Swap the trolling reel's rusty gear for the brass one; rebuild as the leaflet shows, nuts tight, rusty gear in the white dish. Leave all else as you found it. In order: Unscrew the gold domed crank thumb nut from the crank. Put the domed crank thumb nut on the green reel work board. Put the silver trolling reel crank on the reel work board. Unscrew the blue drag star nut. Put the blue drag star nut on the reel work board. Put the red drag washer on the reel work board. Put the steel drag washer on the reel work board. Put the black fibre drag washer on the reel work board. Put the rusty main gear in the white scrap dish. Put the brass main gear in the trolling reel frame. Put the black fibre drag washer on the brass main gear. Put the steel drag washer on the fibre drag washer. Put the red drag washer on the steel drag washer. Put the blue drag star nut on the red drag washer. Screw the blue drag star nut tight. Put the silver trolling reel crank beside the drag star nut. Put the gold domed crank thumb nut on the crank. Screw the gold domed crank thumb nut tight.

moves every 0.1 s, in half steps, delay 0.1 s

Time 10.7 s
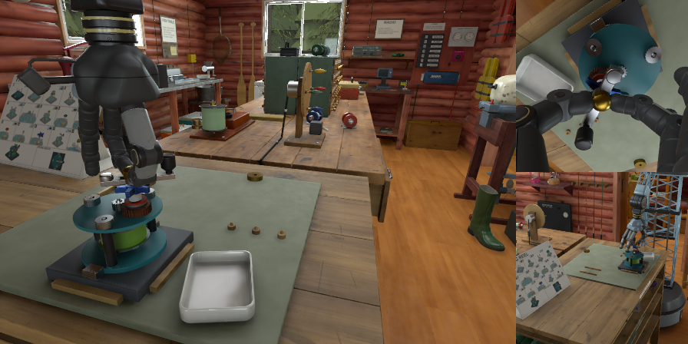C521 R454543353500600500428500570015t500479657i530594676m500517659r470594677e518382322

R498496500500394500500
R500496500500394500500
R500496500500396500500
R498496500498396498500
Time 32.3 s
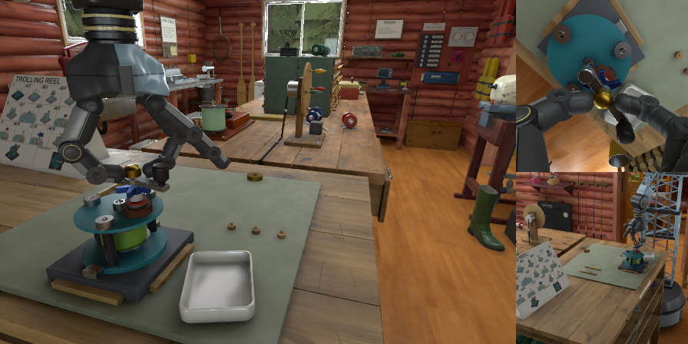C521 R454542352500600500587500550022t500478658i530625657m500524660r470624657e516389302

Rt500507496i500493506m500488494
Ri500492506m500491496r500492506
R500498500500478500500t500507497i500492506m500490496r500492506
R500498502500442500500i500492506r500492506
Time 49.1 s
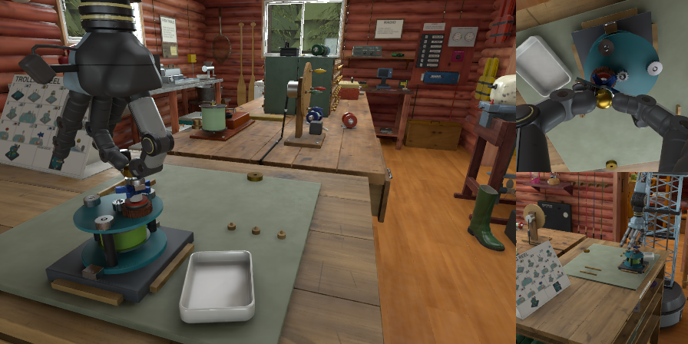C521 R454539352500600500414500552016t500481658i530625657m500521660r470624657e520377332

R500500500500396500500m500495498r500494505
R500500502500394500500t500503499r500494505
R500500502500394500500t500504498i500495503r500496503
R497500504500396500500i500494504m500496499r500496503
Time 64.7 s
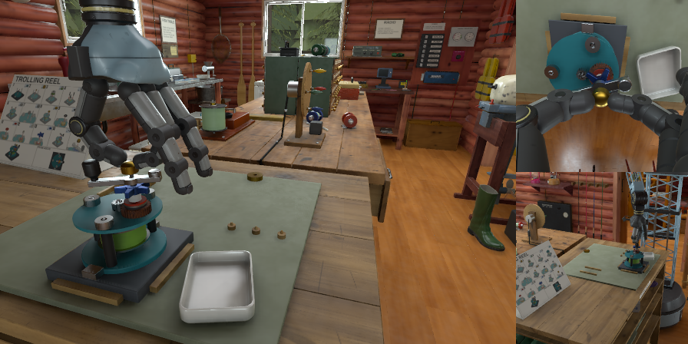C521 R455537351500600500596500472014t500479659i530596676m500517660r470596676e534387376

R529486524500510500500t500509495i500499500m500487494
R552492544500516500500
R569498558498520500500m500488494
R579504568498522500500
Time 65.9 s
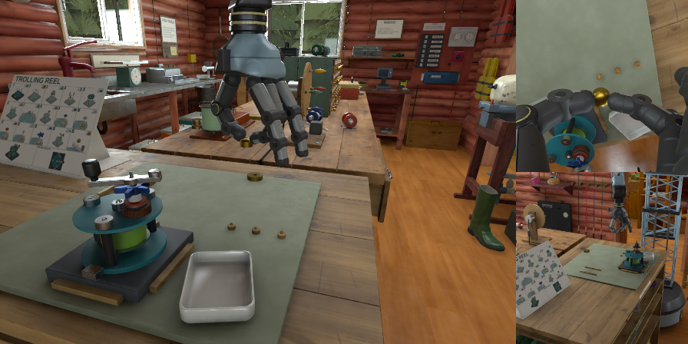C521 R497537387500600499576499435014t500479659i530595676m500517661r470595676e555369395

R581504568500522500500
R581512568500522500500
R580524564500522498500
R567546556500520498500
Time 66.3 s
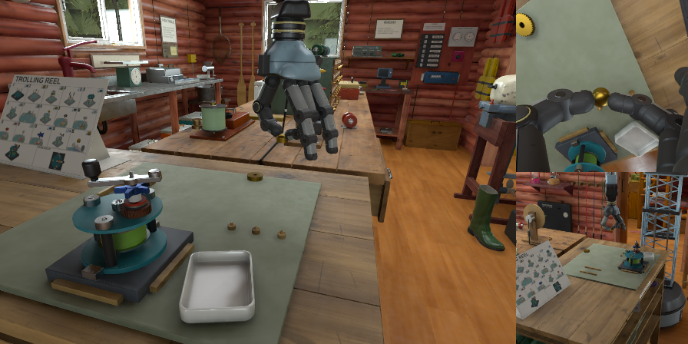C521 R512539400500600500565500424014t500479659i530595676m500517661r470595676e564366402

R552570544500516500500
R533590527500510500500
R514600514
R504600503
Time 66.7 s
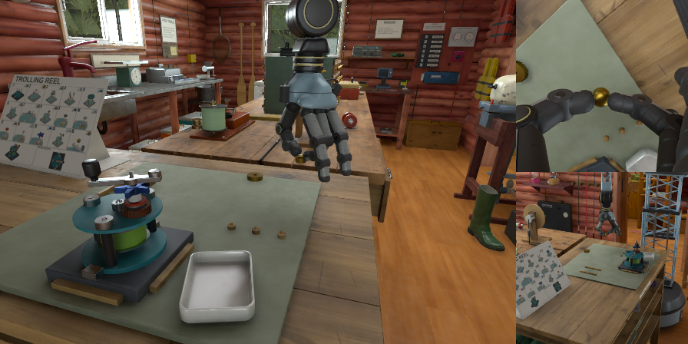C521 R524555410501600499555499417014t500479659i530595676m500517661r470595676e566376408

R500594498
R500572500
R500550500
R500530500
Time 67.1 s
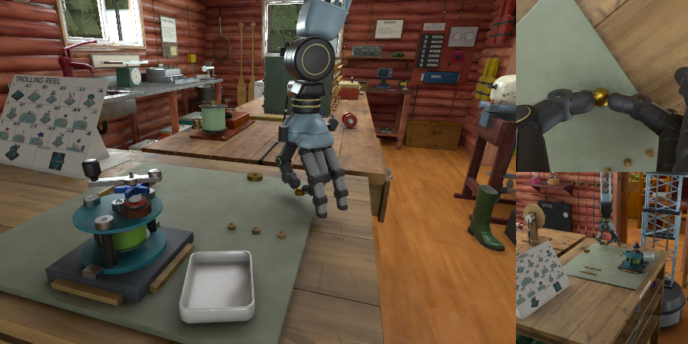C521 R524573410501600499555499417014t500479659i530595676m500517661r470595676e560393408

R500522498
R498510500
hold
hold
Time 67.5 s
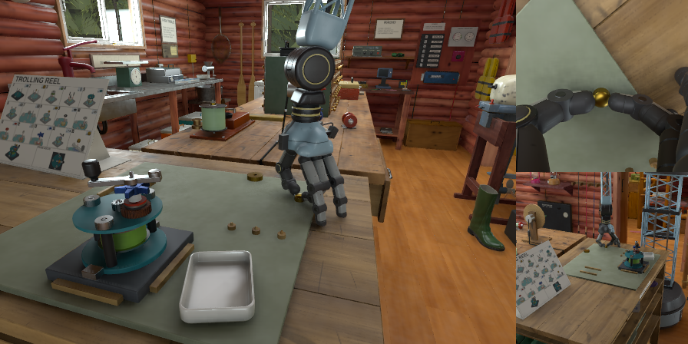C521 R524576410500600500555499417014t500480658i530595676m500517660r470595676e558397407

Rt500505497m500492497
Rt500501500m500498500
Rt500499500m500500501
Rm500501500
R500506500t500498500
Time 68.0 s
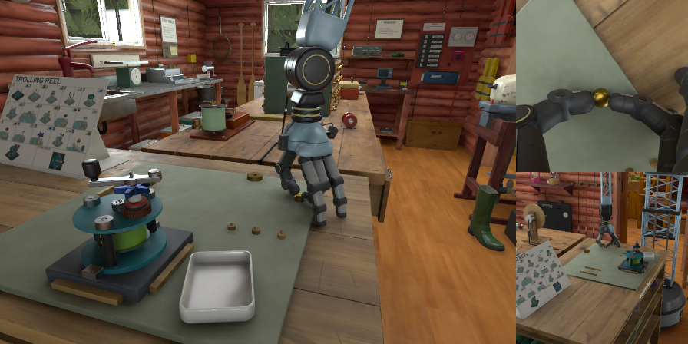C521 R524576410500600500555499417015t500479658i530595676m500517660r470595676e558397407

Rm500502501
Rt500495500m500506501
Rt500492501i500514493m500510501r500513493
Rt500492501i500517491m500509501r500517491
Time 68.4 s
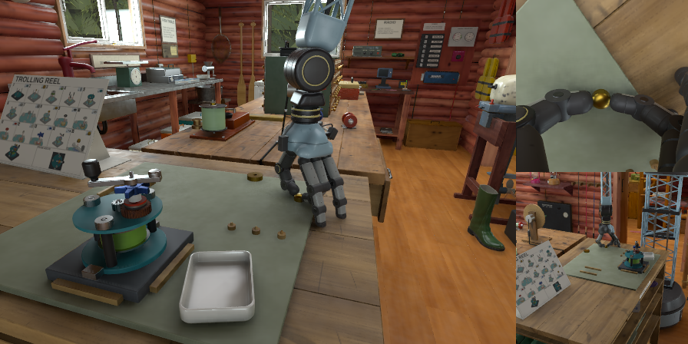C521 R524577410501600500555499417021t500476657i530595676m500521660r470595676e558397407

Rt500497500i500520488m500504500r500518489
Ri500516489m500499500r500516489
Rt500501500i500513490r500513490
R500496500
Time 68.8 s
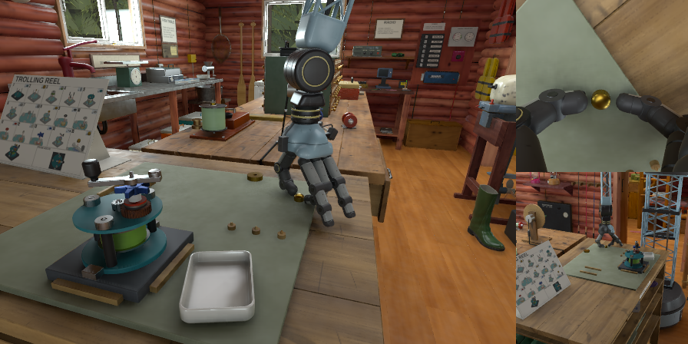C521 R524577410501600500555499417031t500472657i530619662m500526660r470617663e558397407

R500484500i500504497r500505496
R500470500t500503500i500503497m500497500
R500452500t500505500m500495500
R500434500m500495500
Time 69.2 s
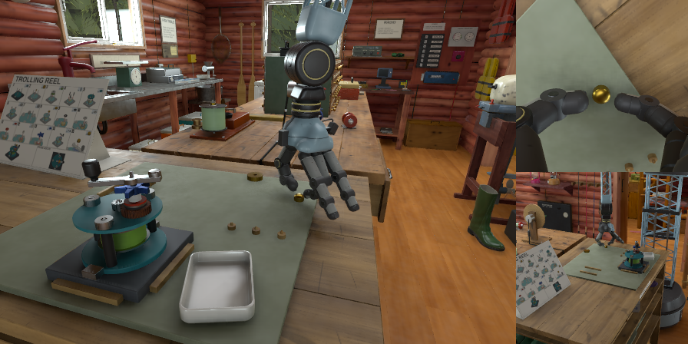C521 R524573410500600500555500417027t500473658i530624658m500524660r470625657e558394407

R500414500t500504500m500496500
R500400498t500503500
R497394495t500499499i500499501m500498499
R487396490498504500500t500499500i500500501m500499500
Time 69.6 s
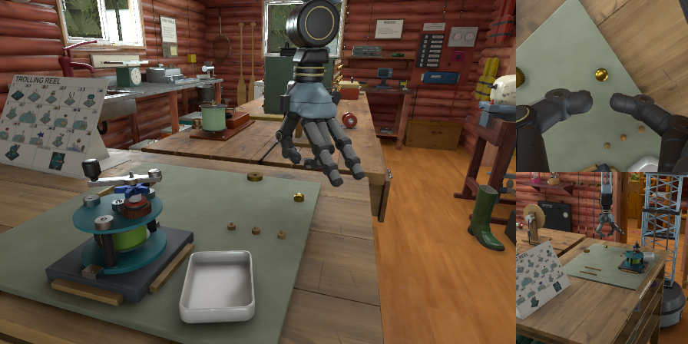C521 R524554410500600500555500417018t500478658i530625657m500519660r470624657e563379407

R473404478498508500500t500499500
R455420463500510500500t500502499i500498501m500497499r500499501
R435442448500514500500t500501500i500499500m500501500r500500499
R422464439500518498500t500502500i500502498m500501500
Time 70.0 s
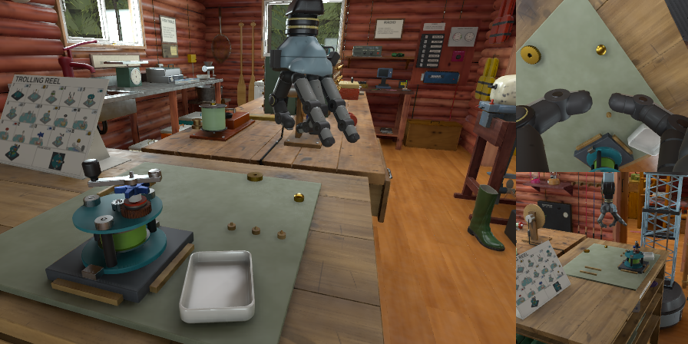C521 R517535404500600500550500414017t500477658i530622660m500517660r470624658e568363403

R416482436498518500500
R414494433498518500500i500505496r500503497
R416498434500520500500t500501500i500505496r500503497
R415496431500520500500i500503497r500503497
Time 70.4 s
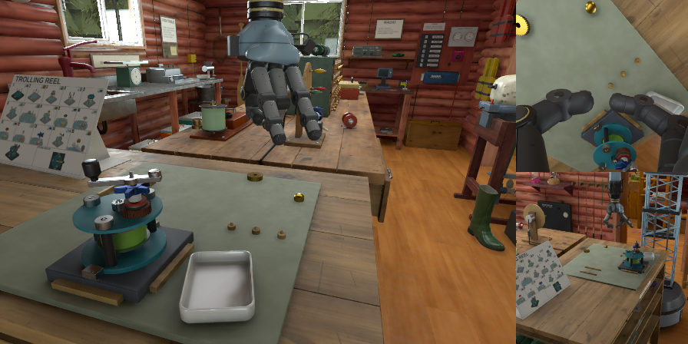C521 R499532390500600499538499407017t500478658i530623658m500519660r470620661e558362394

R417494432500518500500i500501499
R416496434500518500500i500501499r500503497
R416496434500518502500r500506494
R414496433500520502500
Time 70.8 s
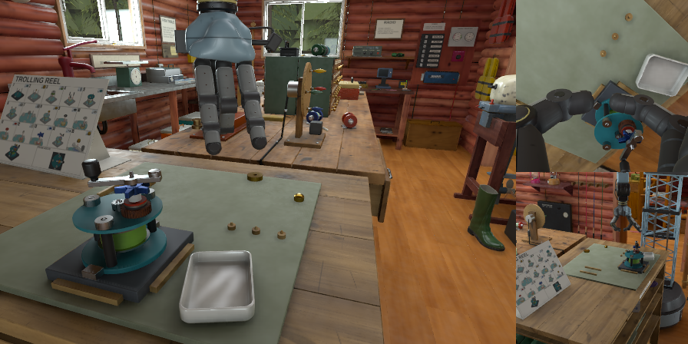C521 R481531376501600499524499403016t500479658i530623659m500519660r470618663e546365383

R416494434502520500500
R416496434502518500500
R416494434500518502500
R420498436500518502500
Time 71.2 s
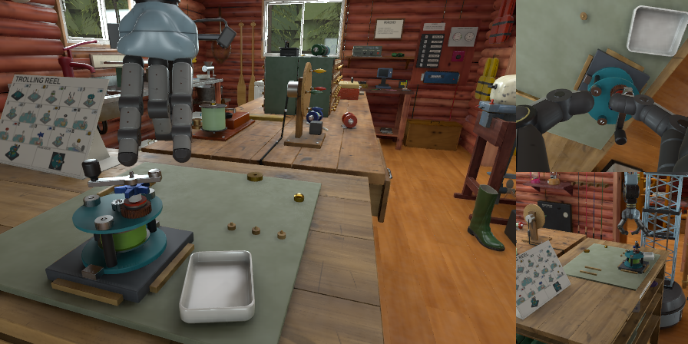C521 R463530362501600500510500401016t500479658i530623659m500519660r470619662e536370371

R431506444500516502500
R447514458500512502500
R473522480
R493522495
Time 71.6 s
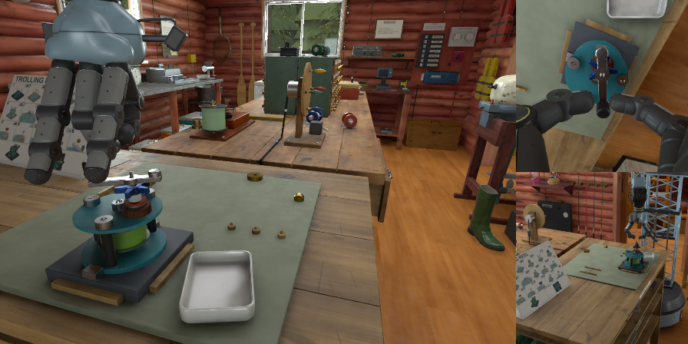C521 R450532351500600499500499400016t500479658i530623659m500519660r470619662e529377361

R502514502
hold
hold
hold
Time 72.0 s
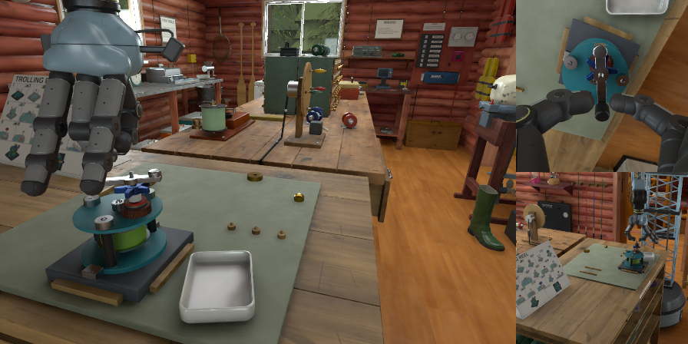C521 R450534351500600499500499400016t500479658i530623659m500519660r470619662e528380360

hold
hold
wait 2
R500506502500496500500
R498516502500494500500
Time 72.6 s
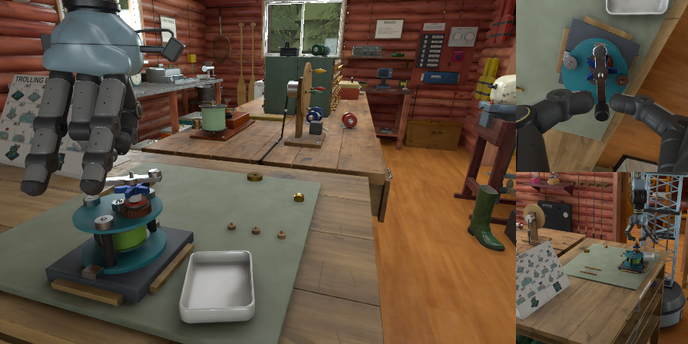C521 R450534351500600499500499400016t500479658i530623659m500519660r470619662e528380360

R498524502500492500500
R498528500500492500500
R500528500
R500526500
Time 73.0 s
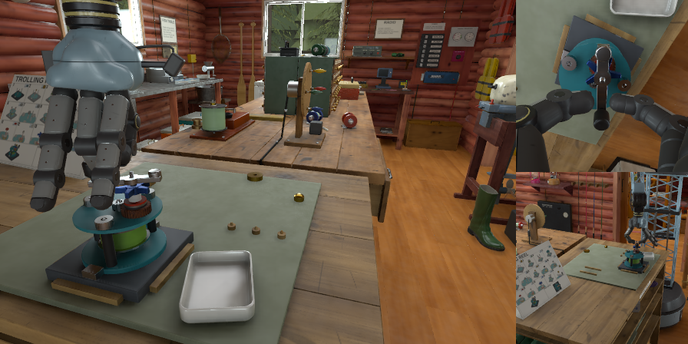C521 R449539351500600499506499400016t500479658i530623659m500519660r470619662e527384361

R500522500
R500520498
hold
hold
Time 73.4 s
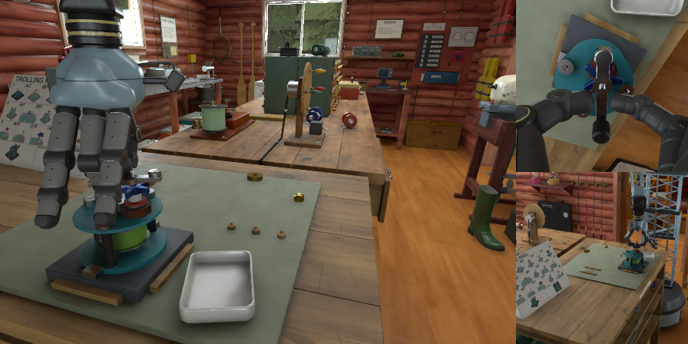C521 R449543351500600499506499400016t500479658i530623659m500519660r470619662e526388361

hold
Rt500502500m500499500
Rt500505500m500495500
hold
Rt500504500m500495500
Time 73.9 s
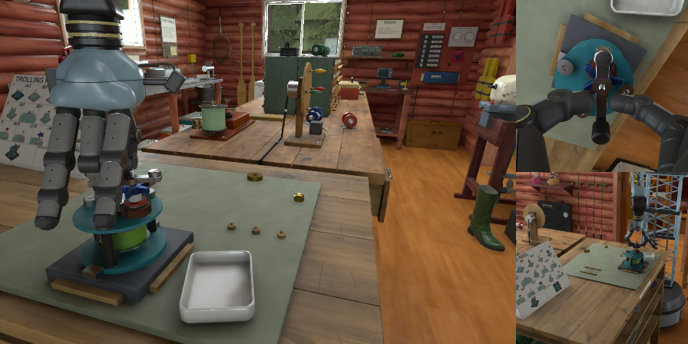C521 R449544351500600499506499400015t500480658i530623659m500518660r470619662e526388361

Rt500499500m500499500
Rt500505496i500499500m500490494r500504497
Rt500512492i500496503m500480487r500501500
Rt500516489i500493506m500474482r500496503
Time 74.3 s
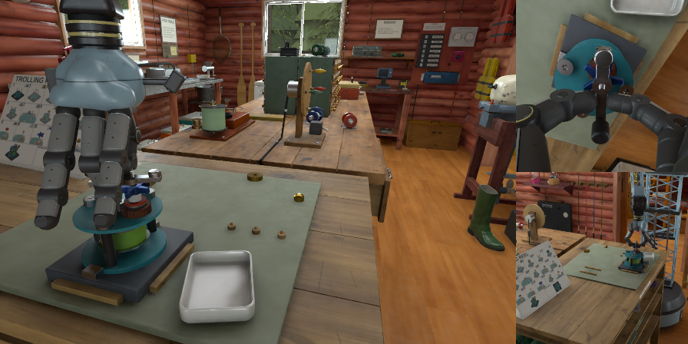C521 R449544351500600499506499400009t500482658i530622659m500514660r470619662e526388361

Rt500515491i500494505m500476484r500492507
Rt500517490i500495504m500474483r500492506
Ri500495503r500495504
Ri500496503r500495503
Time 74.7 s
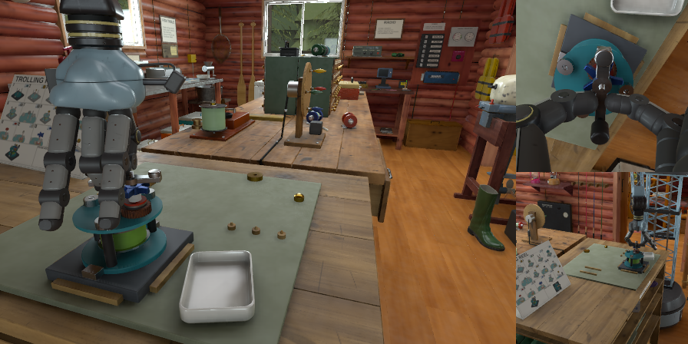C521 R449544351500600499506499400006t500483657i530613667m500513659r470612667e526388361

Ri500497502
Ri500495503r500498501
Ri500498501
R500502500i500498501
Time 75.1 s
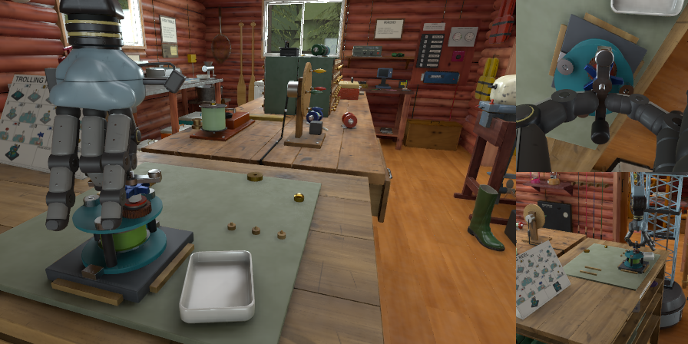C521 R449544351500600499506499400006t500484657i530608670m500514660r470603674e526388361

Ri500497502
hold
hold
R500494498
R500484498i500501499m500473482
